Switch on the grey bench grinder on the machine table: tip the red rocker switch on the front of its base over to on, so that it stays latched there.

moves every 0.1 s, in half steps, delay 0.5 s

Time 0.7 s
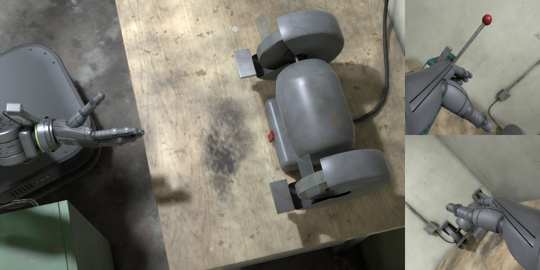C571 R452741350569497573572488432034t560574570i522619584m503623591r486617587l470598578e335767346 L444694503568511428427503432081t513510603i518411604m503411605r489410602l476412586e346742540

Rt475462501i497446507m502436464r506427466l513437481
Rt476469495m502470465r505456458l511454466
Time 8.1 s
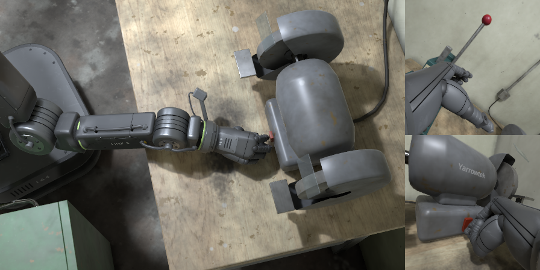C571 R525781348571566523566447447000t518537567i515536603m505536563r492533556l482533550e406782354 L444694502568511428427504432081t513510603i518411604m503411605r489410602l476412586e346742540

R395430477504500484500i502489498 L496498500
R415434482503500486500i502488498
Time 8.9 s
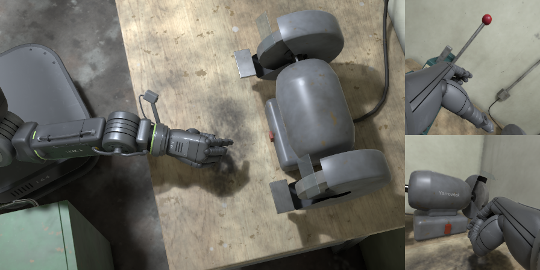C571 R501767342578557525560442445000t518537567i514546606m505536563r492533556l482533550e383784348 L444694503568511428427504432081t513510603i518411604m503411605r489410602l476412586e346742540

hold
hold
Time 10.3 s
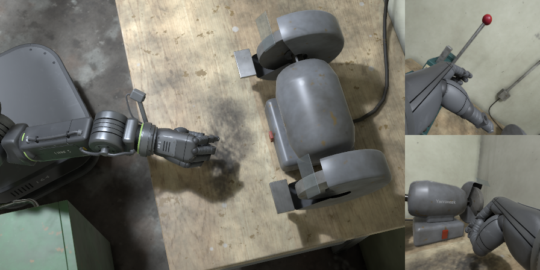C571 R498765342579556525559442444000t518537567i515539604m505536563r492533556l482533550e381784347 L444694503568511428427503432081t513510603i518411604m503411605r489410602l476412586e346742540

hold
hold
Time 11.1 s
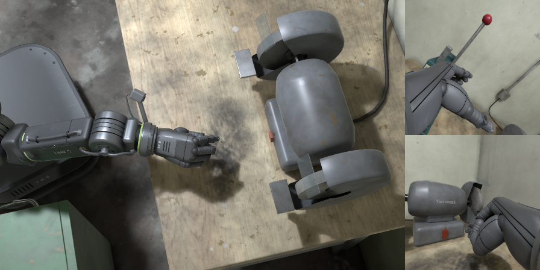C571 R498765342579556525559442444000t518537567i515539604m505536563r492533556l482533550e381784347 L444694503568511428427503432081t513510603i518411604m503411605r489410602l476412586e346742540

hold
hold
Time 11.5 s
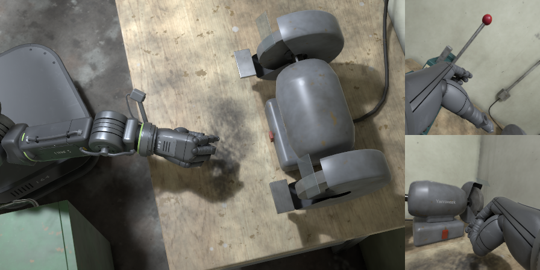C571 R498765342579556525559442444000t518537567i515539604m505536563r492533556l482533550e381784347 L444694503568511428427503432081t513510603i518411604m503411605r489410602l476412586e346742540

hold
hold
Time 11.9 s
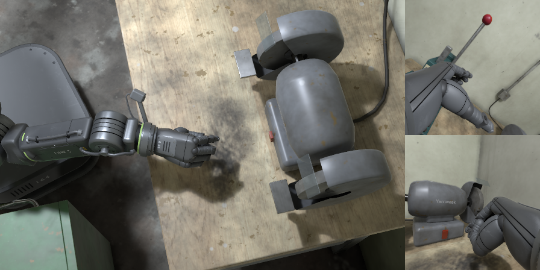C571 R498765342579556525559442444000t518537567i515539604m505536563r492533556l482533550e381784347 L444694503568511428427503432081t513510603i518411604m503411605r489410602l476412586e346742540

done
